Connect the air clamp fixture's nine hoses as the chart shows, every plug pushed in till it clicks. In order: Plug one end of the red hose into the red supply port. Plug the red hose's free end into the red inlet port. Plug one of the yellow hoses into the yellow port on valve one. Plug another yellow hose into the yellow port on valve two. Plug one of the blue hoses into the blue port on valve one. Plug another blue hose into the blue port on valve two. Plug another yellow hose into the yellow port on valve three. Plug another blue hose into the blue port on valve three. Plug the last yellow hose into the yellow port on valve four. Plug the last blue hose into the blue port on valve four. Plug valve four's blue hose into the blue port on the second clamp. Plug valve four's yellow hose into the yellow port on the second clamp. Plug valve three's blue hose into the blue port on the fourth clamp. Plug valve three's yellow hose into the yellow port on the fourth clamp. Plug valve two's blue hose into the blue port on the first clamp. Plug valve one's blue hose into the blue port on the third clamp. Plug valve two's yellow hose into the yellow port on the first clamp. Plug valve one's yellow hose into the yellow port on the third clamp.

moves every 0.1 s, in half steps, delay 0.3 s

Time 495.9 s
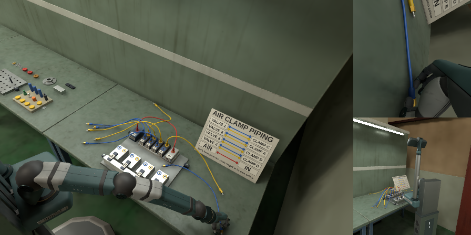C544 R583791349529585455584499554011t517529607i517566608m506543575e467704358

Rt500503500i500501500
Rt500500499i500499500m500500499
Rt501502498i501497498m500500497
Rt501504498i501494498
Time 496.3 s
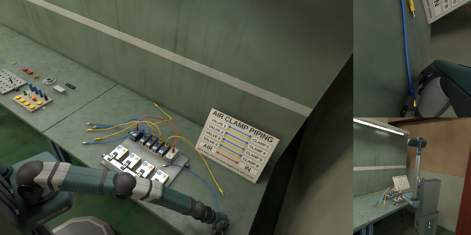C544 R583791349529585455584499554005t517531606i518560607m506543575e467704358

Rt501505498m500500497
Rt501506498i501494498m500500497
Rm500500497
Rt501506498m500500497
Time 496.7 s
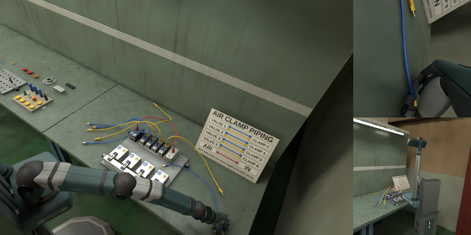C544 R583791349529585455584499554004t518532605i519559606m506544573e467704358

Rm500500497
hold
R500498500t501508497i501492497m500500497
R500478500t502514493i502486493
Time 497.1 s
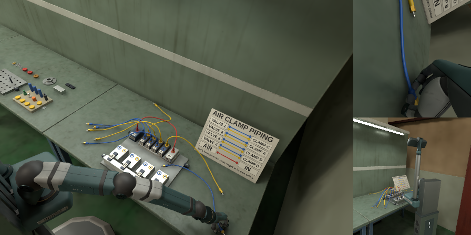C544 R583791349529585455584500554002t518534605i519558606m507544568e467704358

R500454500502500501500t502517490i503484491m500501498
R499430502506504502500t502513492i502488493m500501498
R496422505512510501500t501509495i500492496m500501498
R495438506519518501500m500501498
R494460508525522503500
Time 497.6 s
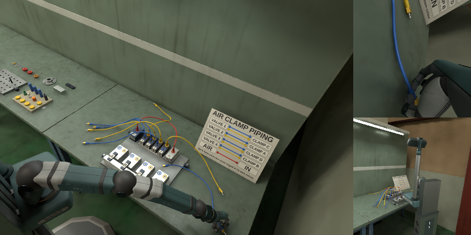C544 R583786349529585455584500554001t518534606i520557607m507544565e467699358

R493474510528526503500
R493478510526526502500
R493476510526526502500
R493478510526526502500
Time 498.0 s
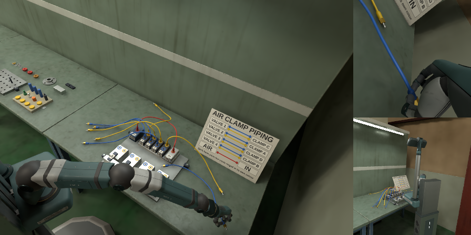C544 R582773351523590464590494543002t518534606i519557607m507545563e466687358

R493478510526526502500
R491478508525526503500
R491478508526526502500
R491478508526526502500
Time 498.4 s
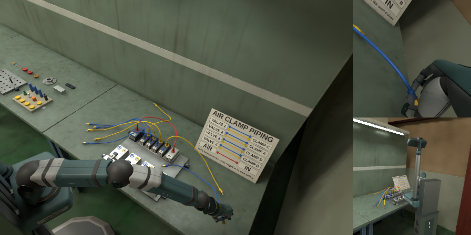C544 R580769353516597479597489522002t518534606i519557607m507545562e465682358

R493478510526526502500
R493478510526526502500
R491478508525526503500
R491480508525526503500
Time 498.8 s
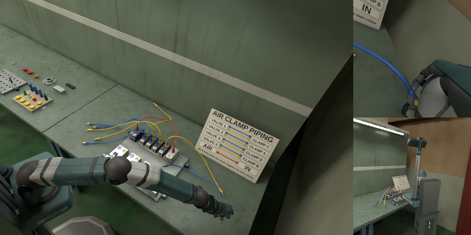C544 R578764356512599496599488500002t518534606i519557607m507545562e464677358

R491480508526528502500
R491480508526528502500
R490478510523526502500
R490478510523526502500
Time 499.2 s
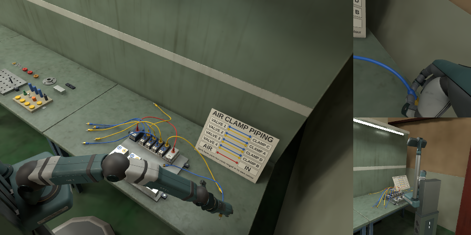C544 R576760358511599513597492478002t517534606i519557607m507545562e462672358

R490480510525528503500
R490480510525528503500
R488480509523528502500
R490478510523528502500
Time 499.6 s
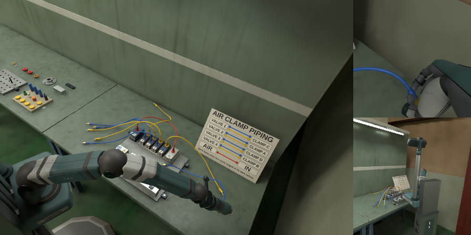C544 R574755361514595529590499457002t517534606i519557607m507545562e461667358

R490480510523528502500
R490480510523528502500
R488482509523528502500
R490480510523528502500t502508496
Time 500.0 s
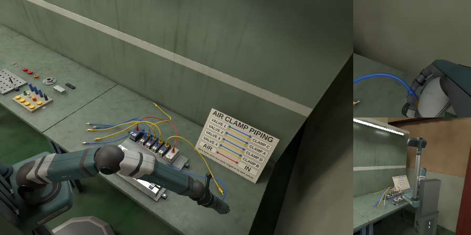C544 R572750364520588543579511440002t517534606i519557607m507545562e458662359

R489480512525528503500
R489480512525528503500
R489480512523528502500
R489480512522528504500
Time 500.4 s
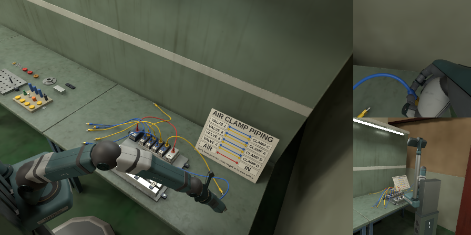C544 R571746366529580553565524428002t517534606i519557607m507545562e456657360

R488480513522528504500
R488478513522528504500
R488478513522528504500
R488476513523528502500
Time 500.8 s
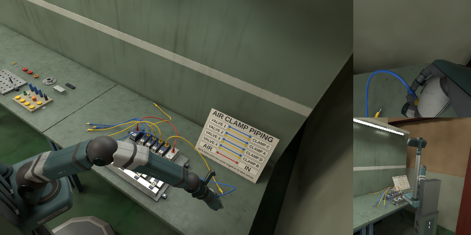C544 R569741369540570559547539421002t518534606i519557607m507545562e453653361

R486460519522526501500
R483436527521522498500
R480416530515512493500
R479404532507502490500
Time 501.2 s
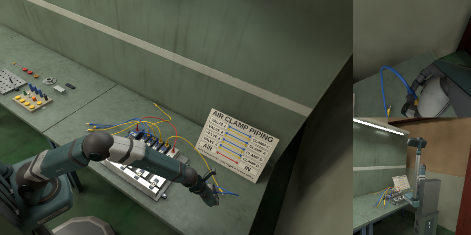C544 R566736372551561561529554421002t518534606i519557607m507545562e450649362

R482400531501496488500t502509496
R482400531499494487500
R482398531499492487500
R481400533499492487500t501509495
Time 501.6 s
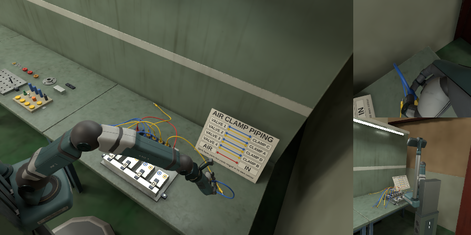C544 R563718378560551561524561425002t518534606i519557607m507545562e441639364

R482400534499492487500
R482400534499492487500
R481400533499494487500
R481408533501494488500
